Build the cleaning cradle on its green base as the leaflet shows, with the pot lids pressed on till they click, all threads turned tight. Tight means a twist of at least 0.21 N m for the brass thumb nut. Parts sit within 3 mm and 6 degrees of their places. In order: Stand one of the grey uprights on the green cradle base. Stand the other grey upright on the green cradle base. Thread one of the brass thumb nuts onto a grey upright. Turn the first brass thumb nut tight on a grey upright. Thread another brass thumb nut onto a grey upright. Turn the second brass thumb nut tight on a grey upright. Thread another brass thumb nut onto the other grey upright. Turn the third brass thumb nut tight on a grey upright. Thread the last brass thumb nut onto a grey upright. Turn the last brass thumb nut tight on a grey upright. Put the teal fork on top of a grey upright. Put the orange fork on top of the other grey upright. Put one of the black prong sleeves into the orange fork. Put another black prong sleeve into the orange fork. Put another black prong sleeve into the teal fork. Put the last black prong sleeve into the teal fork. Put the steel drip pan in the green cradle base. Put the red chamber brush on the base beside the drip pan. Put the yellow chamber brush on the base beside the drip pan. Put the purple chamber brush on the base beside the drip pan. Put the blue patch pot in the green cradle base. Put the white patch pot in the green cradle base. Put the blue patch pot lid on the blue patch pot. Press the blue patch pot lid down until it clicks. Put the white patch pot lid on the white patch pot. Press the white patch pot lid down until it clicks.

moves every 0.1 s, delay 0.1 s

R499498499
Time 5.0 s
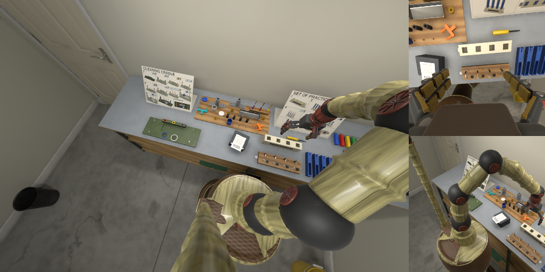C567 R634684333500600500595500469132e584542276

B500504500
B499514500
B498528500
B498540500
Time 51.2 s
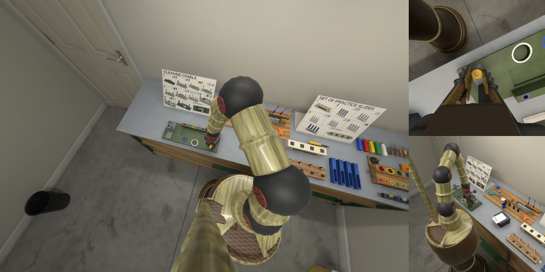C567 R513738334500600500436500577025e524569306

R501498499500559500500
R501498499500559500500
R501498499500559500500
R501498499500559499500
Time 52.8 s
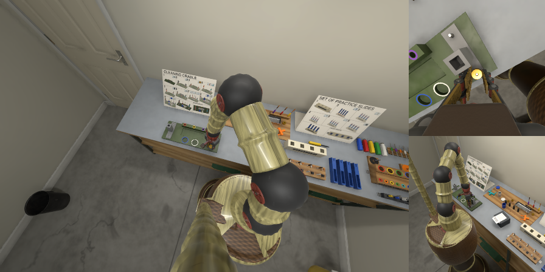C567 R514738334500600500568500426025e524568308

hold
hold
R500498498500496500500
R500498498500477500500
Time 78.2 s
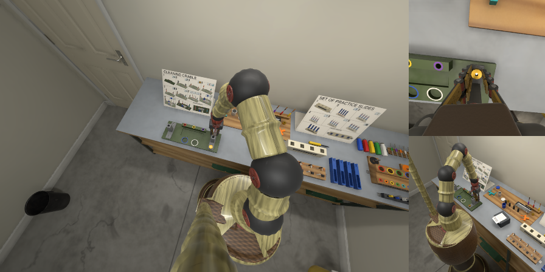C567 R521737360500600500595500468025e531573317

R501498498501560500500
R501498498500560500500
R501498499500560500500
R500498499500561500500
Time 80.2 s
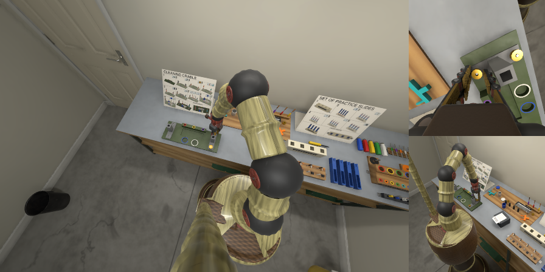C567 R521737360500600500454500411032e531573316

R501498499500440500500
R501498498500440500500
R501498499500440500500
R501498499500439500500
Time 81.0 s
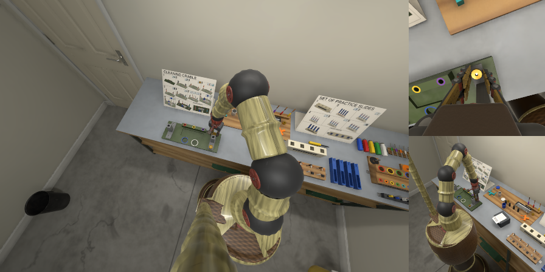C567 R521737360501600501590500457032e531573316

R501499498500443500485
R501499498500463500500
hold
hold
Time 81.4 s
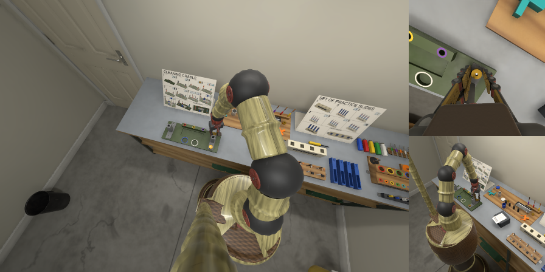C567 R521737360500600501595500530032e531573316

R500498499500500500500
hold
hold
hold
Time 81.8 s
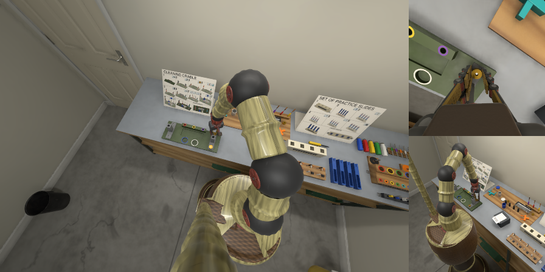C567 R521737360500600501595500530026e531573317

hold
hold
R501498499500504500490
R501498499500524500500
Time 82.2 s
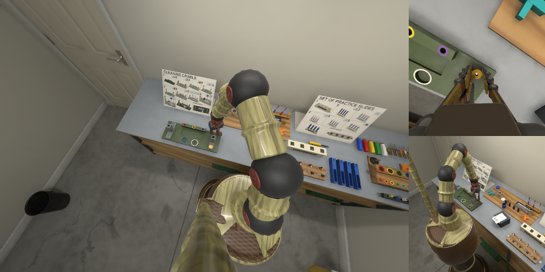C567 R521737360500600501595499530025e531573317

R501498499500545500500
R501498499500557500500
R501498499500560500500
R501498499501561500500
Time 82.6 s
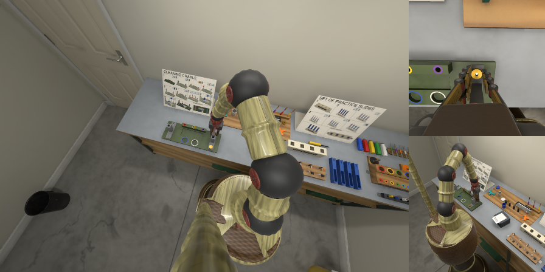C567 R521737360500600500595500469025e531573317

R501498499501561500500
R501498499501560500500
R501498499500560500500
R501498499500560500500
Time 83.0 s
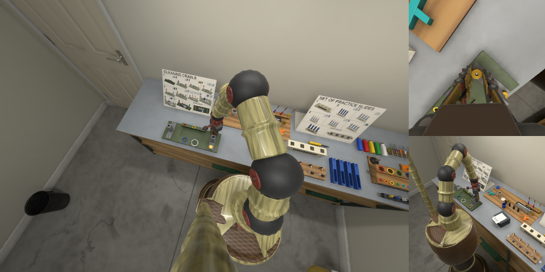C567 R521738360500600500529500404025e532573317

R501498499501561500500
R501498499501561500500
R501498499500560500500
R501498499500560500500
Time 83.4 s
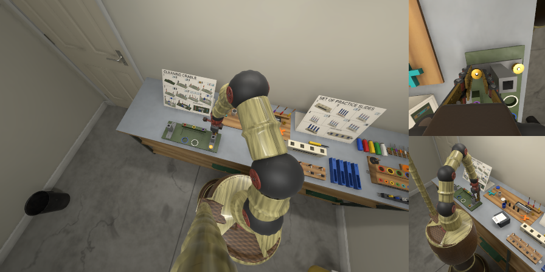C567 R521738360500600500447500415025e532573316

R501498499500556499510
R501498499500537499507
hold
hold
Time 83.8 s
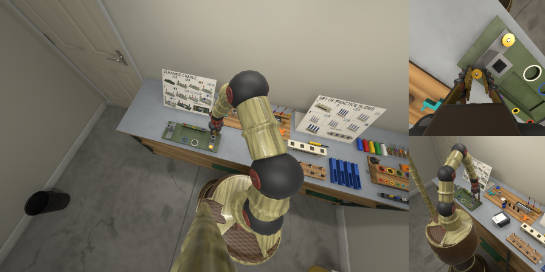C567 R521738360500600500411500455027e531573316

R501498498500500500500
hold
hold
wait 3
R500498498
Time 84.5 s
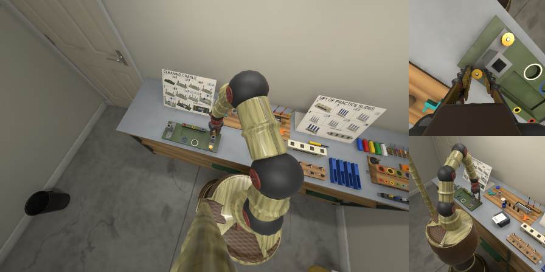C567 R521738360501600500411500455032e531573316

hold
hold
hold
R501498498501476500500
R501498498501453500500
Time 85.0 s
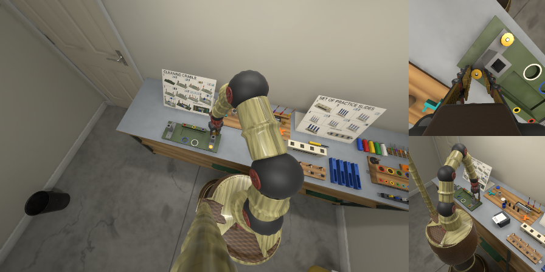C567 R521737360501600500412500453032e531573316

R501498498500441500500
R501498499499440500500
R501499499500439500500
R501499499500440500500
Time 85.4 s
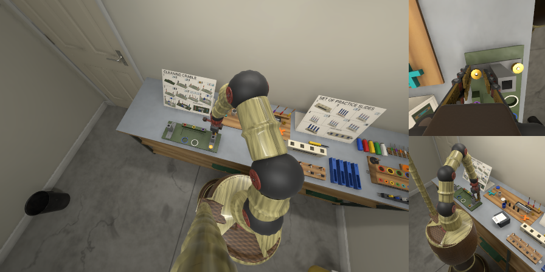C567 R521737359501600500474500403032e531573316

R501498499500440500500
R500498499500440500500
R501498499500439500500
R501498498500439500500
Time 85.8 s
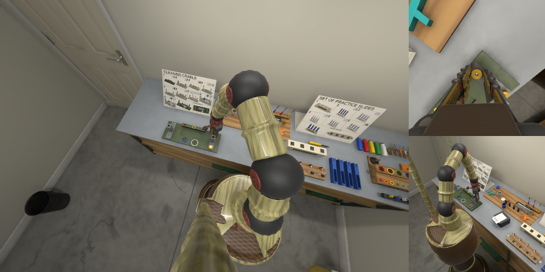C567 R521738359500600501556500417032e531573316

R501498499500440500500
R501498499500440500500
R501498499500440500500
R500498499500444500485
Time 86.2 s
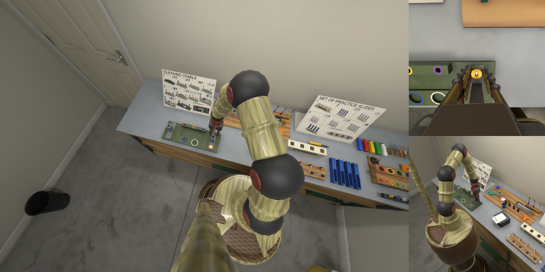C567 R521737359500600501599500488032e531573316

R500499499500463500500
hold
hold
R501498499500500500500
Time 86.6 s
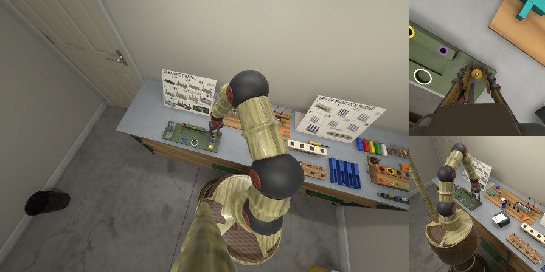C567 R521738360500600501595500530031e531573316

hold
hold
hold
R501498498500504500500
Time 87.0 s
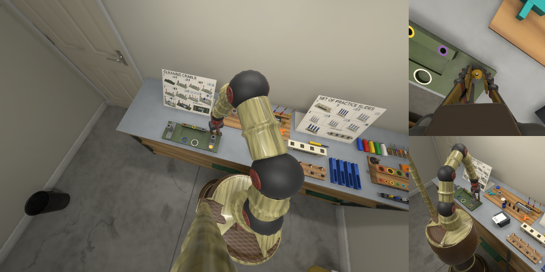C567 R521738360500600501595500530025e531573316

R501498498500524500500
R501498498500545500500
R501498498500558500500
R501498498500560500500
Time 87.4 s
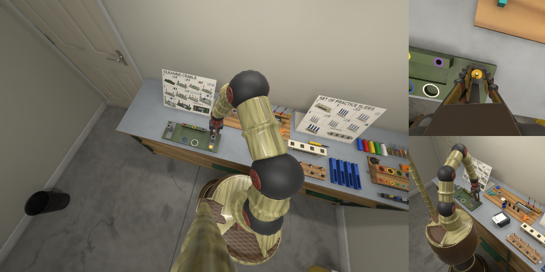C567 R521738359500600501599500489025e532573316

R501498498500560500500
R501498498500560500500
R501498498500561500500
R501498498500561500500
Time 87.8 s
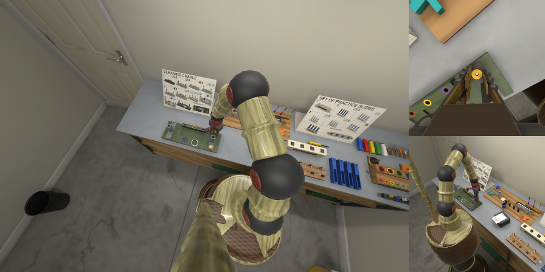C567 R521738359500600501557500418025e532573316

R501498498500560500500
R501498498500560500500
R501498498500560500500
R501498498500560500500
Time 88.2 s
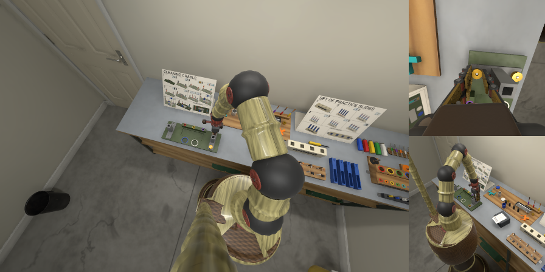C567 R521738359500600500476500403025e532573316

R501498498500560500500
R501498498500557500510
R501498498500537500507
R500498498500515500500
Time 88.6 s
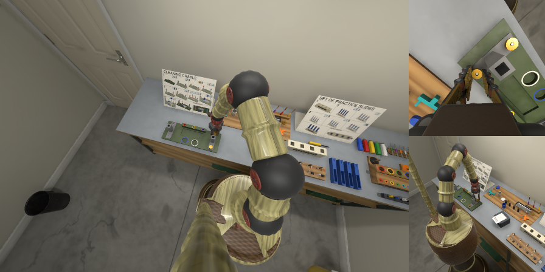C567 R521738359500600500413500450025e532573316

hold
hold
hold
R501498499500496500500
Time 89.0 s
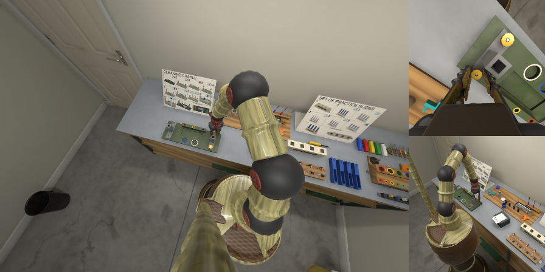C567 R521738359500600500411500455032e531574316

R501498499500476500500
R501498499500455500500
R501498499500443500500
R501498499500440500500
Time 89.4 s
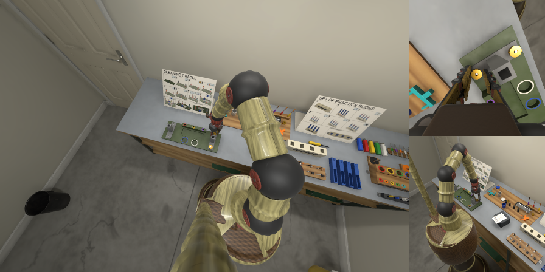C567 R521738359500600500437500423032e531574316

R500498499500439500500
R500498498500439500500
R501498498500440500500
R501499499500440500500
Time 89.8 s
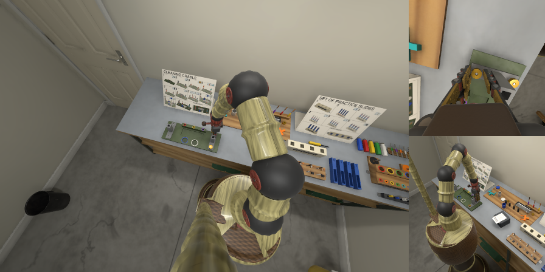C567 R521738359501600500527500404032e531573316

R501499499500440501500
R501498499500440500500
R501498499500440500500
R501498499500440500500
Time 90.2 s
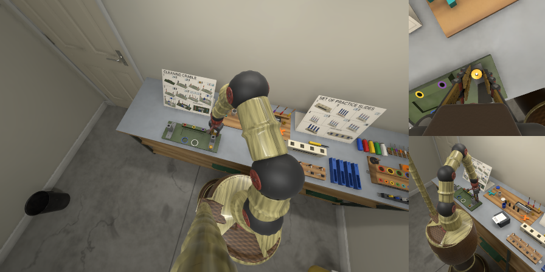C567 R521738360500600501585500447032e531573316

R501498499500439500500e499503506
R501498499500443500485
R500498499500463500500
hold
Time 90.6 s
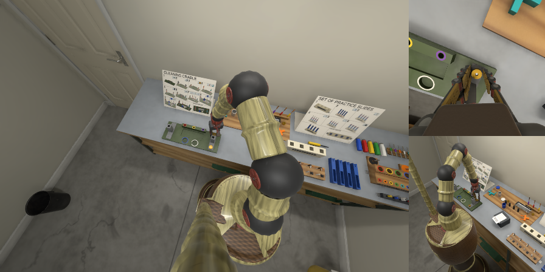C567 R521739360500600501597500525032e531574317

hold
R501498498500500500500
hold
hold
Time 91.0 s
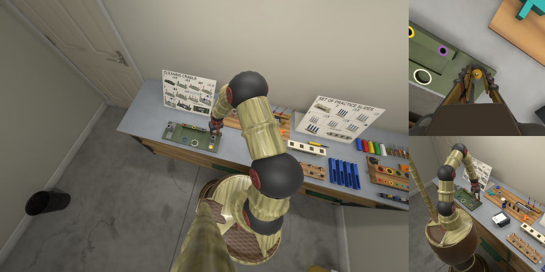C567 R521739360500600501595500530026e531574317

hold
hold
hold
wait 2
R500498498500524500500
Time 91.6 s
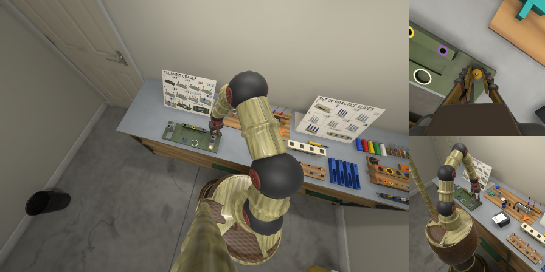C567 R521739359500600501595500530025e531574316

R500499498500547500500
R501499498500559500500
R501499498500561500500
R501499498500561500500
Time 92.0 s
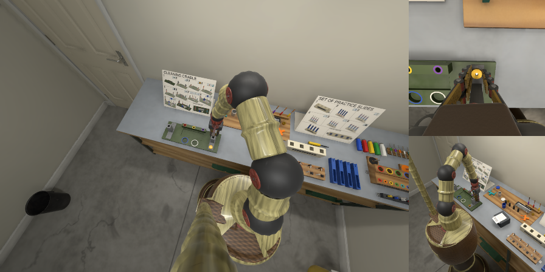C567 R521739359500600500595500469025e531574317

R501498498500560500500
R501498498500560500500
R501498498500560500500
R501498498500561500500
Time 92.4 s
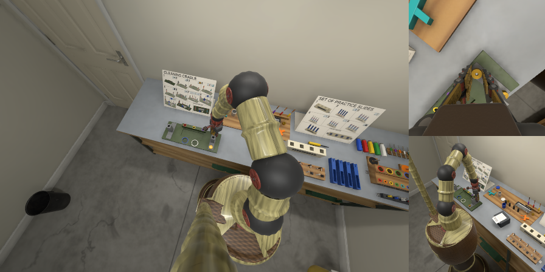C567 R521739359500600500539500408025e531574316

R501498498500561500500
R501499498500560500500
R501499498500560500500
R501499498500560500500
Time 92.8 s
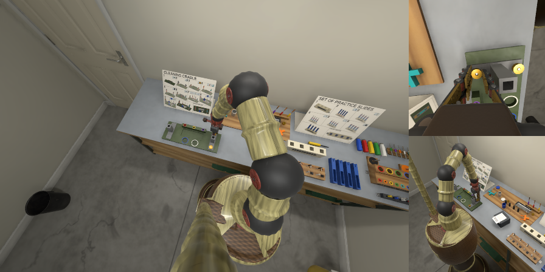C567 R521739359500600500456500410025e532574316

R501499498500557500510
R501498498500537499507
hold
R501498498500502500500
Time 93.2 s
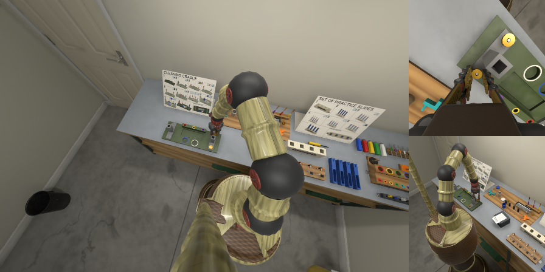C567 R521739359500600501411501455025e531574316

hold
R500498500500500500500
R500498500500496500500
R500498500500476500500
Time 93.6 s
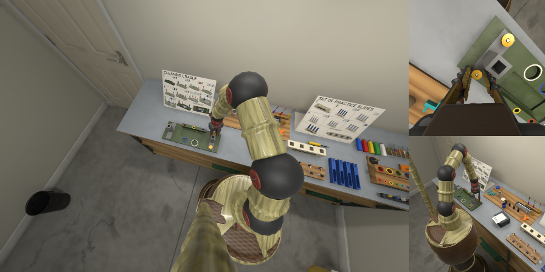C567 R521739359500600500411501455033e531575317

R501498499500454500500
R501498498500443500500
R501498498500440500500
R500498499500440500500
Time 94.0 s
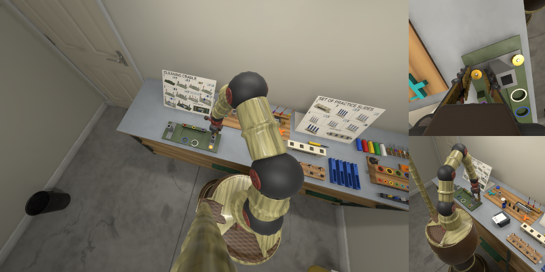C567 R521739359500600500454501411032e531574316

R500499499500440500500
R501499499500440500500
R501498499500439500500
R501498499500439500500
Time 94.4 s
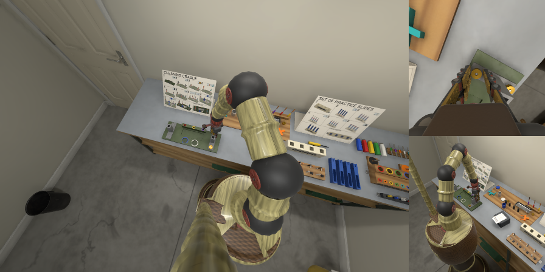C567 R521739359500600501537500407032e531575316

R501498499500440500500
R501498499500440500500
R501498499500440500500
R501498499500440500500
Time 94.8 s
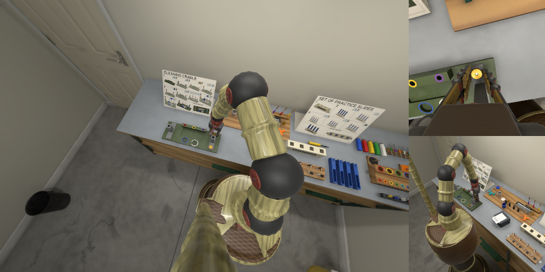C567 R521739360500600501597500477032e531574316

R501499499500444500485
R500498499500463500500
R500498499500485500500
hold
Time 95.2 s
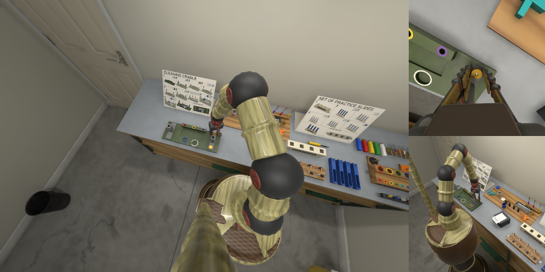C567 R521739360500600501595500530032e531575317

hold
hold
hold
hold
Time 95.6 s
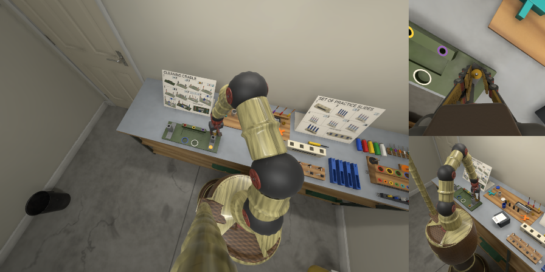C567 R521739360500600501595500530026e531575316

R500498498500504500490
R500498498500523500500
R500498498500545500500
R500498498500558500500
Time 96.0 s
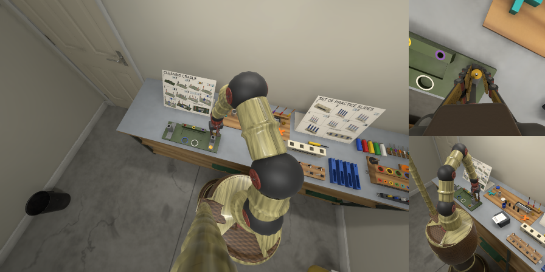C567 R521739359500600501599500510025e531575316

R500498498500561500500
R500498498500561500500
R500498498501561500500
R500498498501561500500
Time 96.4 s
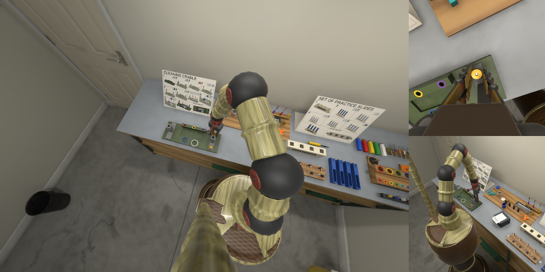C567 R521739359501600500566500425025e531575316

R500498498500561500500
R500498499500561501500
R500498499501561501500
R501498499501561500500
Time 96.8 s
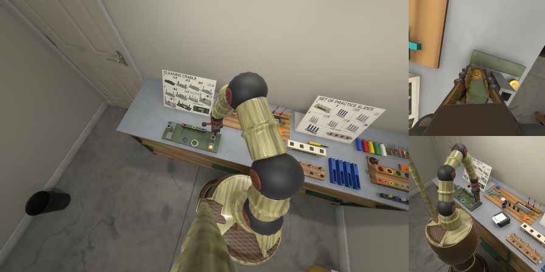C567 R521739359500600500497500400025e531575316

R501498499500561500500
R501498499500560500500
R501498498500556500510
R501498498500537500507
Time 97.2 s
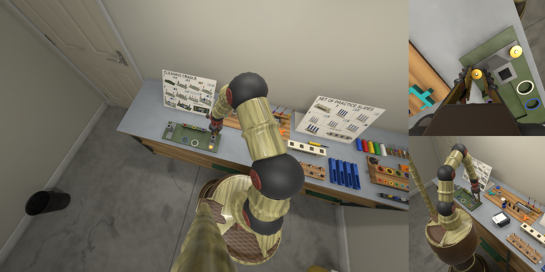C567 R521739359500600500418500443025e532575316

hold
hold
hold
hold
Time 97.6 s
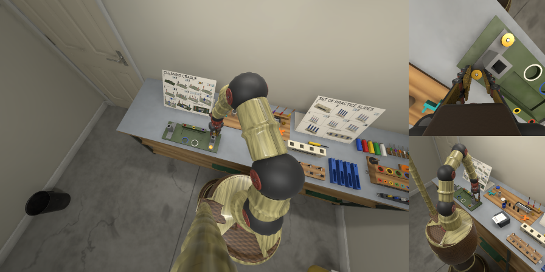C567 R521739359500600500411500455032e531575316

hold
hold
R500499499500477500500
R501499499500453500500
R501498499500441500500
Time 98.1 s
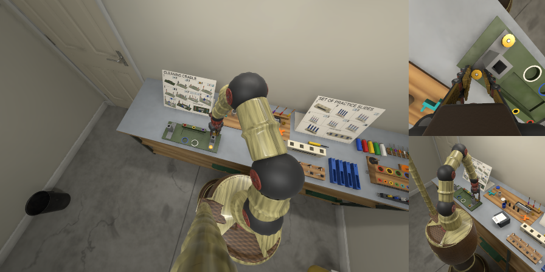C567 R521739359500600500422500438032e531575316

R501498499500440500500
R500498498500439500500
R501498498500439500500
R501498499500440501500
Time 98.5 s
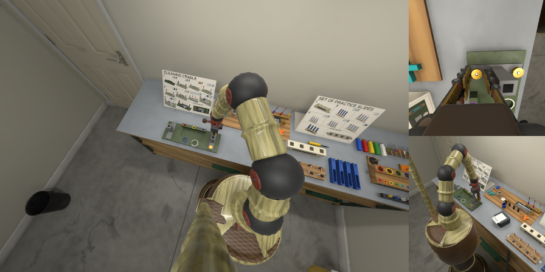C567 R521739359501600500485500401032e531575316

R501498499500440501500
R501499499500440500500
R501499499500440500500
R500498499500440500500
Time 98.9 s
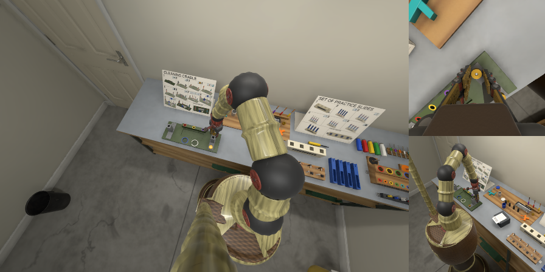C567 R521739359500600500564500423032e531575316

R501498499500440500500
R501498499500439500500
R501498499500443500485
R500498499500463500500
